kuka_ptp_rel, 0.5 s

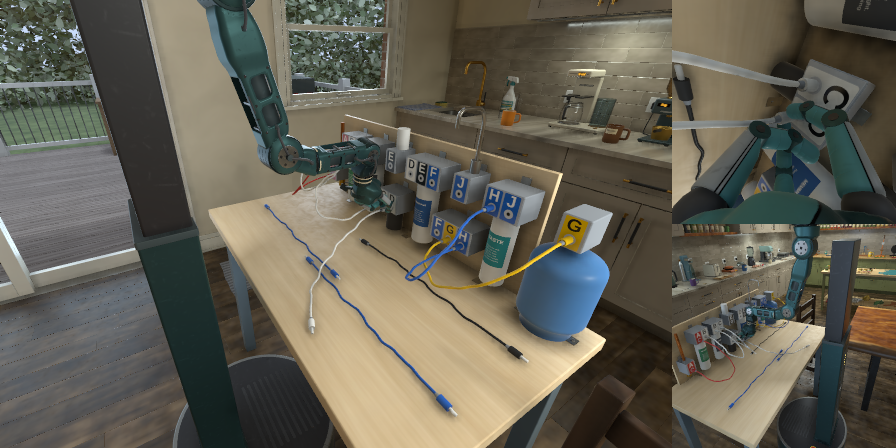R joints -2 8 81 10 -87 7, 528 40 108, 67 7 -74, 74 -19 65, 22, tips 0 29 107, 11 6 151, -14 8 153. Torso joints 839. Base. Camera -134 -735 579, 47 75 -46, 85 -53 0

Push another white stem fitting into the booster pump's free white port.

PTP_REL {A1 0.12, A2 0.57, A3 -0.80, A4 0.02, A5 0.19, A6 -0.16}
GRIP(7.2)
